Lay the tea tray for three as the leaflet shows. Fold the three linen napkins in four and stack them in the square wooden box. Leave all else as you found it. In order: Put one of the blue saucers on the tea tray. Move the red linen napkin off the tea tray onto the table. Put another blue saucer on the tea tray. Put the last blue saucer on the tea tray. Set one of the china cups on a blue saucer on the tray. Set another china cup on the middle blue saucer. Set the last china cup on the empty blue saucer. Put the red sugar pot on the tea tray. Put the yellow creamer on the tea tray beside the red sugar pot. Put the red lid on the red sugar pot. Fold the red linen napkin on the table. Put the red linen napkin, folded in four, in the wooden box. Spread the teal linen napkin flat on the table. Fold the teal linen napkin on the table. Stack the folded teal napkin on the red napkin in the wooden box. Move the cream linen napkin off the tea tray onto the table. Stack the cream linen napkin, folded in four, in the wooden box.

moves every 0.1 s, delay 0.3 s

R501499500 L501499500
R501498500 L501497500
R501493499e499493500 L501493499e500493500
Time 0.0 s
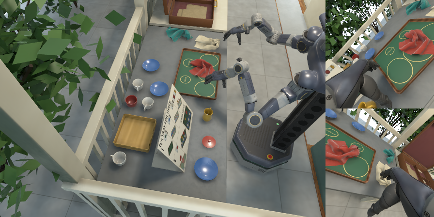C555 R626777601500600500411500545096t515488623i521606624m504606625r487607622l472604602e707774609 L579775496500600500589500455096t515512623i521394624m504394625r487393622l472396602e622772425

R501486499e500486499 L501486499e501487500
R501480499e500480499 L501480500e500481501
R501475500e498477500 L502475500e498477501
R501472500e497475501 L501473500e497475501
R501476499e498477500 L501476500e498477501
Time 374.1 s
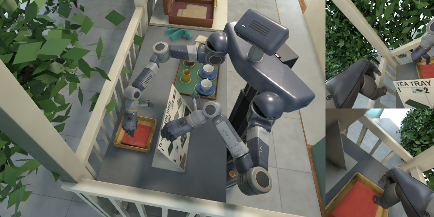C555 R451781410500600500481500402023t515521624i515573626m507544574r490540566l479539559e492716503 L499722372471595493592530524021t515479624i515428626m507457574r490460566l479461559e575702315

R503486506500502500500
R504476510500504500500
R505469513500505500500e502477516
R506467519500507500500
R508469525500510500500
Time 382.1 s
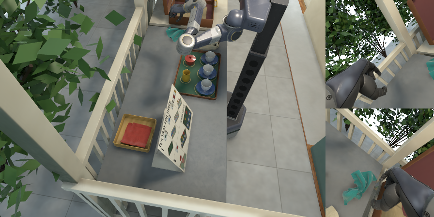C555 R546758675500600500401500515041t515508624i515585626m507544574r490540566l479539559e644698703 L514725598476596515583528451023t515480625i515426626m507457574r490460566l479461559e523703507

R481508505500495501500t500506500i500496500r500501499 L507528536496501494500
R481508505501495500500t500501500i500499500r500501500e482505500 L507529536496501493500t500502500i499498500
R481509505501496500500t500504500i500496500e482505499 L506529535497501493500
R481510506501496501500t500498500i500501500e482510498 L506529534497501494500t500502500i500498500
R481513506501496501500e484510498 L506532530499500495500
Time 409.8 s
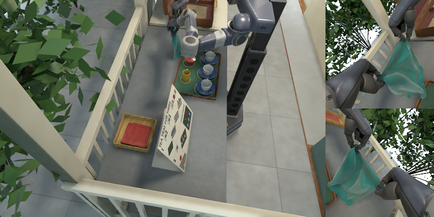C555 R521751640491600497407491465000t514539625i517552626m506544567r490541560l479540554e610699701 L513751595493600506575509435000t514460623i516446625m507455563r490457556l478458551e530700495

hold
hold
R500499499 L501499499
hold
hold
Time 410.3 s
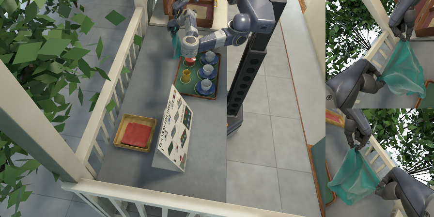C555 R521751640491600497407491465000t514539625i517552626m506544567r490541560l479540554e610699701 L513751595493600506576509435000t514460623i516446625m507455563r490457556l478458551e530700495

R501499499
hold
R498504499 L497504500
R491513501500501500500 L490513500500499500500
R485519502 L485519501500498500500
R482520503500502501500 L483520501501498501500
R482519503 L482519502
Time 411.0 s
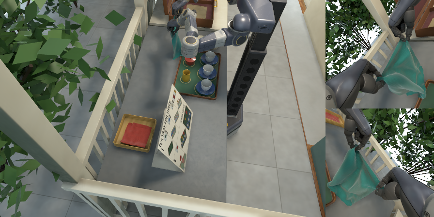C555 R520752640491600497407491465000t514539625i517552626m506544567r490541560l479540554e608700701 L512752595493600506576509435000t514460623i516446625m507455563r490457556l478458551e530702496

R483519502500501501500 L483519501500499501500
R484519502500502501500 L484519502500498501500
R483518502500502502500e486511495 L483519502501498501500e499510506
R482518503 L482519502501499501500
R482518503500501501500 L482518502501499501500
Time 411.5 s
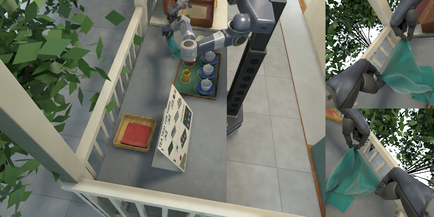C555 R509764642490599496406490467000t514539625i517552626m506544567r490541560l479540554e601708699 L501764596492599506577510438000t514460623i516446625m507455563r490457556l478458551e530710498

R483519502500502501500 L482518502501498501500
R482518502500502502500 L482518501501498502500
R482518502 L483519501
R483518502500502501500 L483519502501499501500e499509510
R483518502500502501500 L482518502501498501500e499508510
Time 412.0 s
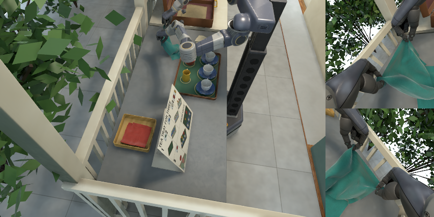C555 R499775644488599497405488470000t514539625i517552626m506544567r490541560l479540554e594715696 L491774598491599507579512440000t514460623i516446625m507455563r490457556l478458551e530716501

R482518503499502502500 L482517502501498501500e499509511
R481517503 L482518502501498501500e499510512
R482517502500502502500 L482518502501498502500
R482517502e484508488 L482517502
R482518502500502501500t501510497i501493498e483507487 L482517502501498501500
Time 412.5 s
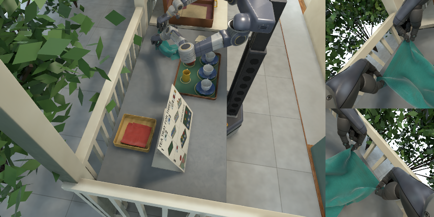C555 R488785646486599496405486473000t514539625i517552626m506544567r490541560l479540554e587722691 L480785600489599508581514442000t514460623i516446625m507455563r490457556l478458551e529721507

R481517502500502502500t501509497 L481518502501498501500
R481517502500502502500t501510497i501492498 L481518502501498502500
R481516503500502502500t502511496i502491497m500500499r500501499l500500499 L481516502501498502500
R482517502t501508498i501494498 L482516502501498502500
R481516502500502501500 L481516502
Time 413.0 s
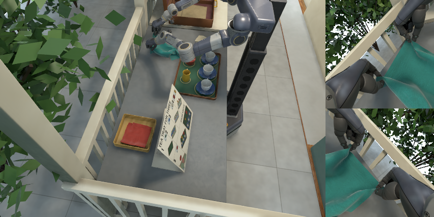C555 R477795647484599496404484476000t514539625i517552626m506544567r490541560l479540554e579727685 L469795602487599509582516445000t514460623i516446625m507455563r490457556l478458551e530726515

R481515502500502501500t502509498i501493498l500500501 L482516503500498501500
R484513502500502502500t502510497i501491497 L484513502501498501500
R487511502i502490497l500501500 L486510501501498501500
R491507502500501501500i501491497m500500499r500500499l500501499 L490507500
R494505500t502508497i501492497 L495505501500499501500
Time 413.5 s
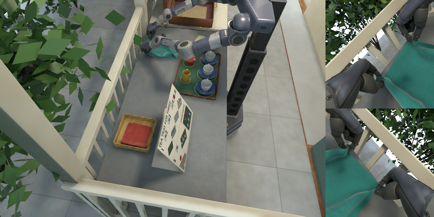C555 R466805649483598496404482480000t514540625i517553626m506544567r490542559l478540554e571733675 L459805604485598509584518448000t514460623i516446625m507455563r490457556l478458551e531730526

R497502500i500494498m500500501r500499500l501500500 L498502500
Ri501494498r500499501l501499501 L500500499500500501500
Rt501511498i501494498
Rr500500501 L502499499
hold
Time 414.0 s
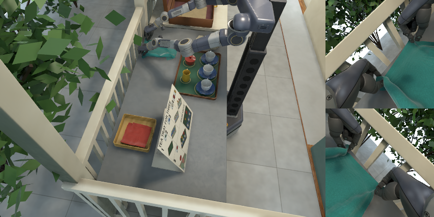C555 R462809650481598496404481481000t514538625i517551625m506544566r490542559l478541553e568736670 L454808605484598510584519450000t514460623i516446624m507455563r490457556l478458551e532732532

Ri501493498
hold
R503498498 L504498499
hold
Lt502493498
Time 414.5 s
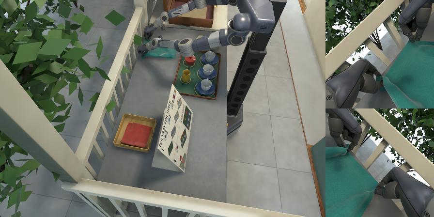C555 R462808650481598496404481481000t514540626i516552626m506544567r490541560l479540554e569736670 L454809605483598510584519450000t514460623i516446624m507455563r490457556l478458551e532732532

hold
L502499499
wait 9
L501499499
L501499499501501501500t502496498i501505498m500500502r500501502l500500501
L501498499502502502500t501502500i500498500m499502506r500502506l501502505
L500498499501501502500t501506501i499494501m499503508
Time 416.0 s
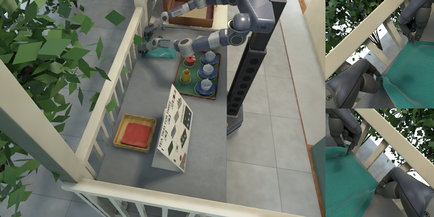C555 R462808650481598496404481481000t514540626i516552626m506544567r490541560l479540554e569736671 L454808605483598510584519450000t514459624i516446624m507455563r490457556l478458551e532732531

L500499500501501502500t501508501i499492501m500501508l501502506
L501499500502502503500t501508501i499493501m500500505r500500502
L500499499t500505500m500499503r500500502
L500499499501501502500t500504500i499496500m500500502r500500502l500500502
L501499499501502502500t500503500r500500502
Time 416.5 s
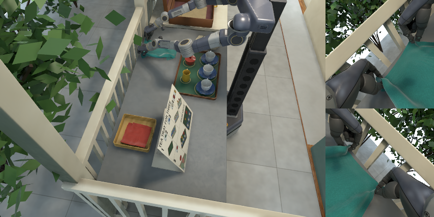C555 R462808650481598496404481481000t514540626i516552626m506544567r490541560l479540554e569736671 L453808605480597512582523448002t515466624i516440625m506457572r490459562l479461557e532733530

L501500498501501502500i500497500
L501501498i500498500r500501501
L502503498t500501500r500501501
L502503498
L502502498e500499503
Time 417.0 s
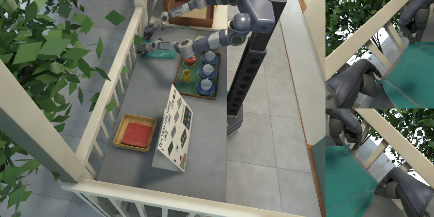C555 R462808650481598496404481481000t514540626i516552626m506544567r490541560l479540554e569736671 L451809605477596515580527447010t515471624i515435625m506457574r490459565l478461560e533734531

L503501498r500500501e499498502
hold
R501499499
hold
Lt499502500
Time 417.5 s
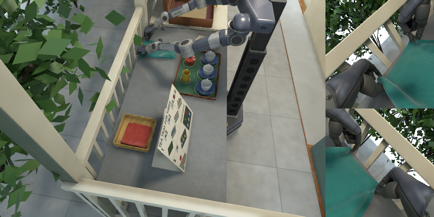C555 R462808650481598496404481481000t514540626i516552626m506544567r490541560l479540554e569736671 L451810605477596515580527447010t516471624i515434625m506457574r490460566l478461560e532734531

hold
Lt499502501
L502500498t499502501
L502501496t499503501
L502501495
L502501492
L501501490
L501501488t498504500
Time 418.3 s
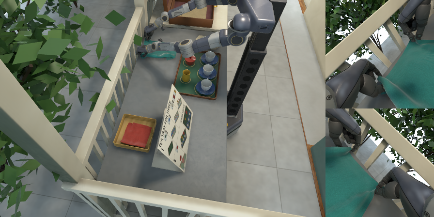C555 R462808650481598496404481481000t514540626i516552626m506544567r490541560l479540554e569736671 L451810604477596515580527447010t516471624i515434625m506457574r490460566l478461560e532734531

L501501488
L501501488t497504501
L502501489t497504501
L501501488
L501501488
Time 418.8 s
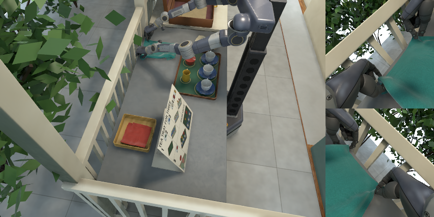C555 R462808650481598496404481481000t514540626i516552626m506544567r490541560l479540554e569736671 L450810600477596515580527447011t516471624i515434625m506457574r490460566l478461560e532734527

L501501488t497505501
L501501488
L501501489
L501501489
L502501491500500500500
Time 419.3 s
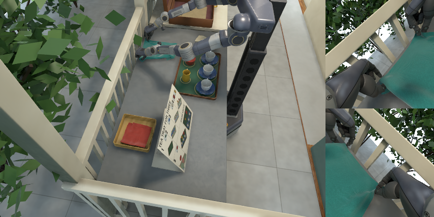C555 R462808650481598496404481481000t514540626i516552626m506544567r490541560l479540554e569736671 L449810595477596515580527447011t515471624i515434625m506457574r490460566l478461560e532734523

L502501494t498505500
hold
L503501497
hold
hold
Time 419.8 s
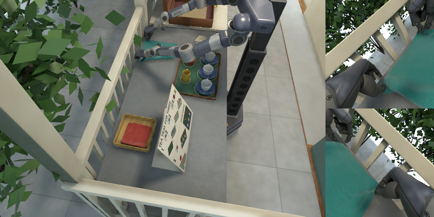C555 R462808650481598496404481481000t514540626i516552626m506544567r490541560l479540554e569736671 L448810591477596515580527447012t515472624i515434625m506457574r490460566l478461560e532734521

L504498497
L504494496e498495495
L506488496e498493490
L510483496t501498500
L517482496500498499500t502496500
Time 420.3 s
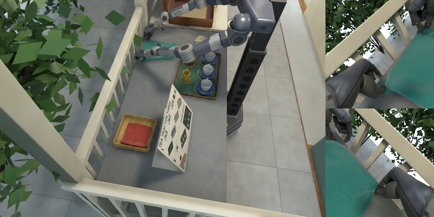C555 R462808650481598496404481481000t514540626i516552626m506544567r490541560l479540554e569736671 L448809590477596515580527447015t513476625i515434625m506457574r490460566l478461560e532733519

L523483497500495499500
L531484498499493499500
L539485499499491499500e514516480
L544487501499490498500
L546491502499489498500
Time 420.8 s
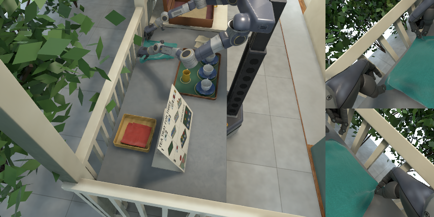C555 R462808650481598496404481481000t514540626i516552626m506544567r490541560l479540554e569736671 L460799588477597513585526453012t515472625i515434625m506457574r490460566l478461560e536737506

L547497503498489498500
L547501505498489498500e512518504
L545504506499489498500e509516508
L543505506499490498500e509515511
L535504505499492498500e507512511
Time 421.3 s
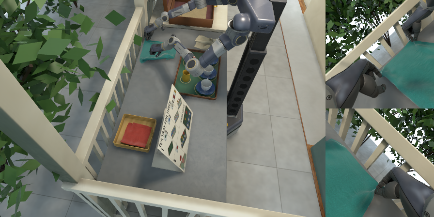C555 R462808650481598496404481481000t514540626i516552626m506544567r490541560l479540554e569736671 L485796589478597507593523473012t515472625i515434625m506457574r490460566l478461560e544747502

L525503503499495498500
L514503502
L506501501499499499500
hold
hold
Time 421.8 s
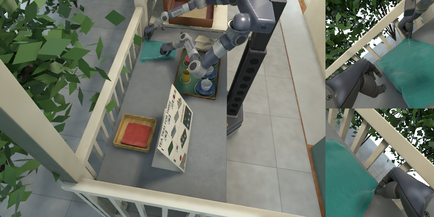C555 R462808650481598496404481481000t514540626i516552626m506544567r490541560l479540554e569736671 L498797591479598504596521483012t515472625i515434625m506457574r490460566l478461560e548753505

hold
L501500499
L501501499501500500500
L501504498503499500500
L501509497506498500500
L500514496510497499500
L500518496513496499500
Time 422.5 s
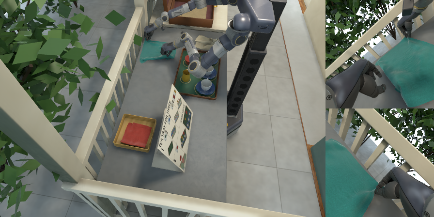C555 R462808650481598496404481481000t514540626i516552626m506544567r490541560l479540554e569736671 L498798590480598505597521484012t515472625i515434625m506457574r490460566l478461560e549754505

L501518496513496499500e518511491
L502515499511496499500
L502510504507498499500
L503506508503499500500
L503503510
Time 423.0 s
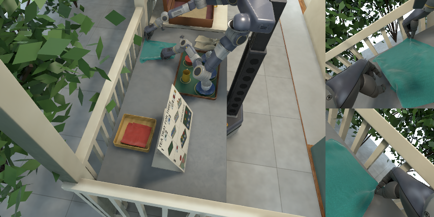C555 R462808650481598496404481481000t514540626i516552626m506544567r490541560l479540554e569736671 L498806590481596523598521494012t515472625i515434625m506457574r490460566l478461560e558760500

L503502510
L502502507
L502503503
L502503501
L501502500
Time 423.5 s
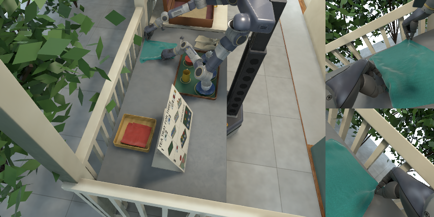C555 R462808650481598496404481481000t514540626i516552626m506544567r490541560l479540554e569736671 L499809594481595527598520497012t515472625i515434625m506457574r490460566l478461560e559762504

L501502500
hold
hold
L501502498
L501502497
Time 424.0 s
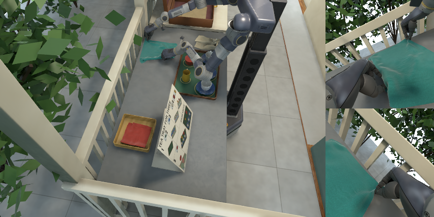C555 R462808650481598496404481481000t514540626i516552626m506544567r490541560l479540554e569736671 L499810595481595527598520497010t515471624i515434625m506457574r490460566l478461560e559762505

L502502495t500502500
L504501493500500500500
L505500491t498503500
L505500490
L505500490t497503501e503499491
L506500490t497503501
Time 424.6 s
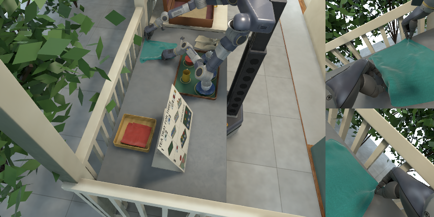C555 R462808650481598496404481481000t514540626i516552626m506544567r490541560l479540554e569736671 L500810593481594527598520497010t517471624i515434625m506457574r490460566l478461560e561763502

L506500489t497503501
L506501489
L506501489
L506501489
L506501489
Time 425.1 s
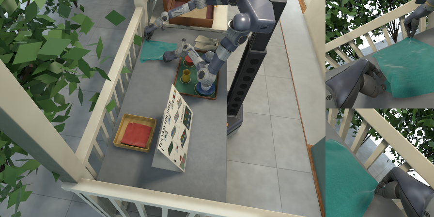C555 R462808650481598496404481481000t514540626i516552626m506544567r490541560l479540554e569736671 L503810587481594527598520497011t515472624i515434625m506457574r490460566l478461560e564763497

L506501489
L506501489
L506501489t497504500
L506501489
L506501489
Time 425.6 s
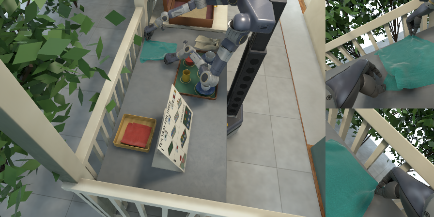C555 R462808650481598496404481481000t514540626i516552626m506544567r490541560l479540554e569736671 L506810582481594527598520497011t515471624i515434625m506457574r490460566l478461560e568763492

L505501489
L505501490t498503501
L504501493
L503501495
hold
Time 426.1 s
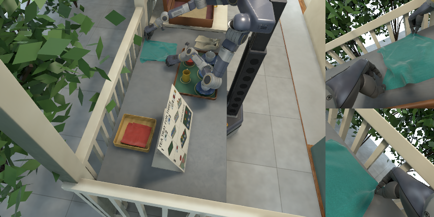C555 R462808650481598496404481481000t514540626i516552626m506544567r490541560l479540554e569736671 L508810576481594527598520497012t515472624i515434625m506457574r490460566l478461560e571761487

hold
hold
hold
hold
L500498499
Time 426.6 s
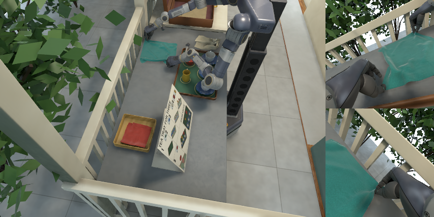C555 R462808650481598496404481481000t514540626i516552626m506544567r490541560l479540554e569736671 L509810575481594527598520497011t515472624i515434625m506457574r490460566l478461560e572761486

L499494498t498504501
L495489498t499502500e491494498
L490485499499501501500t502497499i500501500
L480485501499503501500t502496499
L470487503498504501500t502495500i500502500
L462489505497505502500t501495499i500503499m500500499r500500499l500500499e468483508
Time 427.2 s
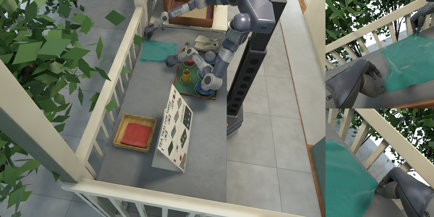C555 R462808650481598496404481481000t514540626i516552626m506544567r490541560l479540554e569736671 L506806575481595526598521496014t513474625i515435625m506457574r490460566l478461560e569759485

L457490507497506502500t500498500i500503500m499500500r500501500l501500500e464479510
L455492507497506502500t500498499i500503499r500500499e465478512
L456494507497506503500t500495499i500506499m500500498r500500498l500500498e468478515
L456498509498506503500t499500500i500501500m501500500r500499500l499500500e471479518
L456502510498505502500t500497499i500503499m500500499r500500499l500500499e472481523
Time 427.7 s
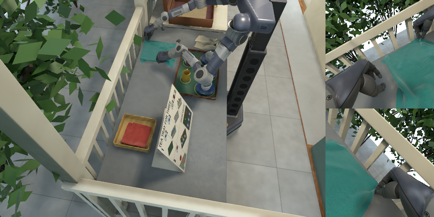C555 R462808650481598496404481481000t514540626i516552626m506544567r490541560l479540554e569736671 L485801578481596523596522485006t515469624i516438625m506457574r490460566l479461560e552749490

L456505510498505502500t500502501i500498501m500500501r500500501l501500501e474482527
L458507510499505502500t501497499i501503499m499500500r500500499l501500500e477483530
L464509509500505502500t500501501i500498501m500500501r500500501l500500501
L471510508499504501500t500496499i500504499m500500499r500500499l500500499
L482511506499502501500t500501500i499499500m500500501r500500501l500500501
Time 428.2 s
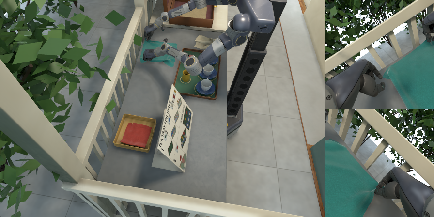C555 R462808650481598496404481481000t514540626i516552626m506544567r490541560l479540554e569736671 L458803585481596521593525473002t515466623i516442624m506457573r490460565l479461559e538738503

L492512504t500495499i500504499m500500499r500500499l500500499
L499513502t500501501i500499501m500500501r500500501l500500501
L501510501t500497499i500503499m500500499r500500499l500500499
L501506500t500504501i500496501m500500501r500500501l500500501
Lt500503501
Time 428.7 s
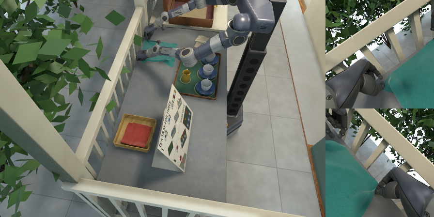C555 R462808650481598496404481481000t514540626i516552626m506544567r490541560l479540554e569736671 L451809588481596521592525471000t515463623i516443624m506457573r490460565l479461559e534737515

L502501499
hold
Li499500500
Lt499503501
L501500499
L500500499
